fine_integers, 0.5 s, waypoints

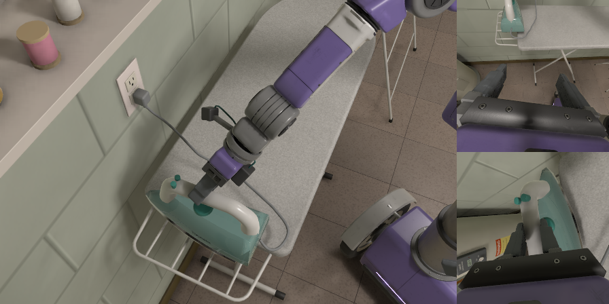R 701 -315 1046, 60 -14 -78, -76 -40 -51, 29. L 424 42 1112, 30 -73 -62, -94 -32 -9, 94. Camera 876 60 1766, -31 -48 -82, -82 57 -2
70069,-31541,104594,-22779,15569,-8922,2912,42398,4222,111194,19871,-14948,10361,9400

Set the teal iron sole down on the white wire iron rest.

73906,-28035,103593,-22595,15572,-9099,33,42288,4278,111231,19860,-14947,10376,9400
